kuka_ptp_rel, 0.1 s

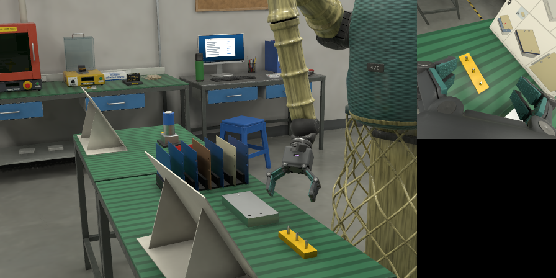R joints 118 -6 16 123 6 48 -16, 666 -18 930, 64 21 -74, 32 -95 1, 112. Torso joints 818. Base. Camera 1854 771 1468, -71 -66 -25, -68 74 -2

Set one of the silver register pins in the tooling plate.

PTP_REL {A1 -1.00, A2 -0.29, A3 -0.21, A4 -0.77, A5 -0.12, A6 0.73, A7 -0.05}
GRIP(86.9)
